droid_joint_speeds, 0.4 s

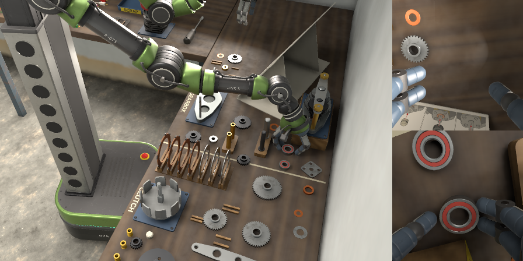R joints 2 43 44 -19 -52 -149, 769 -268 837, -1 1 -100, -90 43 1, 42, tips 0 -31 146, 12 28 147, -12 28 147. L joints 4 26 97 -35 -99 -132, 619 316 977, 0 0 -100, 42 91 0, 67, tips 0 43 145, 12 -42 147, -12 -42 147. Torso joints 624. Base. Camera 548 -1189 1863, -7 69 -72, 100 9 -1

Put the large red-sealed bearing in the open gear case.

[0.00, 0.00, 0.00, 0.00, 0.00, 0.00, 0.84, 0.000, 0.037, -0.011, 0.000, -0.027, -0.007, 0.000, -0.028, -0.007, 0.00, 0.00, 0.00, 0.00, 0.00, 0.00, 0.47, 0.000, 0.000, 0.000, 0.000, 0.000, 0.000, 0.000, 0.000, 0.000, 0.000, 0.000, 0.000, 0.000]
